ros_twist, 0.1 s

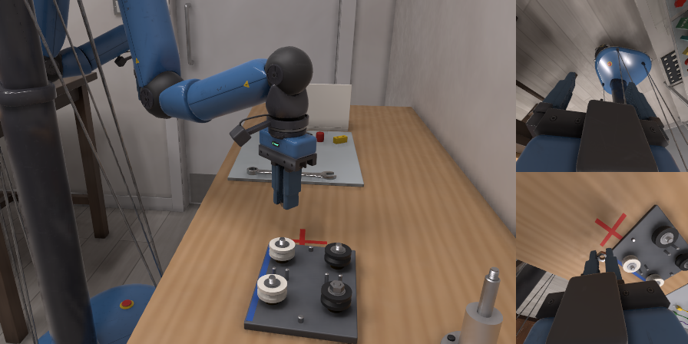R 182 -586 82, 1 1 -100, 5 -100 -1, 16. L 276 250 87, 0 0 -100, 0 -100 0, 94. Base. Camera -268 -1132 427, 54 75 -38, 81 -58 0

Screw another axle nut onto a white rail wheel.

right_twist: {linear: {x: -0.206, y: -0.213, z: 0.000}, angular: {x: 0.01, y: -0.02, z: 0.23}}
right_gripper: {position: 0.000}
left_twist: {linear: {x: 0.000, y: 0.000, z: 0.000}, angular: {x: 0.00, y: 0.00, z: 0.00}}
left_gripper: {position: 0.094}
cmd_vel: {linear: {x: 0.000, y: 0.000}, angular: {z: 0.00}}
